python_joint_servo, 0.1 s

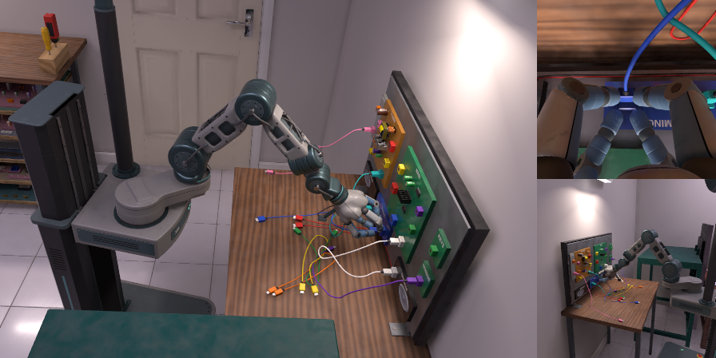R joints -42 43 34 110 -7 -15 -53, 755 141 112, 77 10 -63, 34 77 54, 23, tips 0 -22 156, 22 0 155, 0 19 157, -19 0 157. Torso joints 580. Base. Camera 528 -918 1068, -9 78 -62, 98 18 9
arm.servo_j([-0.739, 0.756, 0.592, 1.926, -0.119, -0.255, -0.921])
arm.gripper.move(0.023)
arm.move_thumb(0.000, -0.022, 0.156)
arm.move_index(0.022, 0.000, 0.155)
arm.move_middle(0.000, 0.019, 0.157)
arm.move_ring(-0.019, 0.000, 0.157)
torso.move(0.580)
base.move(0.000, 0.000, 0.000)

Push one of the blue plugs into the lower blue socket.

arm.servo_j([-0.735, 0.749, 0.599, 1.909, -0.117, -0.246, -0.917])
arm.gripper.move(0.007)
arm.move_thumb(0.000, 0.004, 0.141)
arm.move_index(-0.019, 0.000, 0.124)
arm.move_middle(0.000, 0.020, 0.157)
arm.move_ring(-0.020, 0.000, 0.157)
